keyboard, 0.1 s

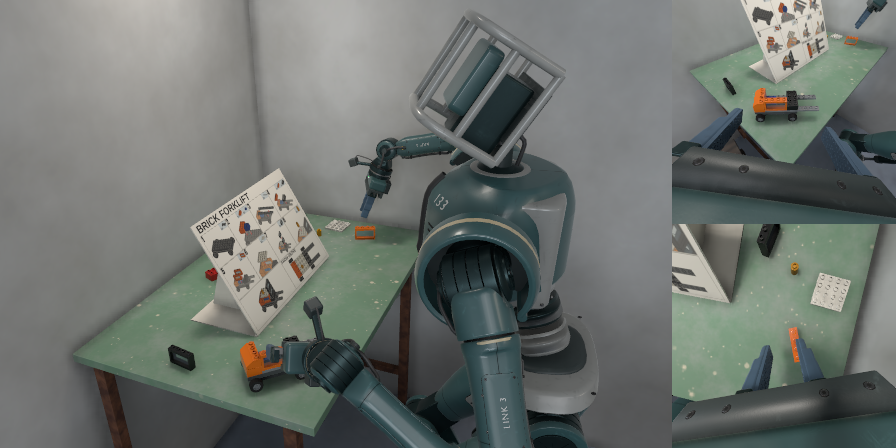R 70 698 1573, -34 94 0, -1 0 100, 34. L -75 631 810, -30 49 82, 95 20 23, 110. Base. Camera 802, -1 43 90, 100 3 0

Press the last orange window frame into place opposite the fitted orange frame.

R> d1 f9 w3 e1
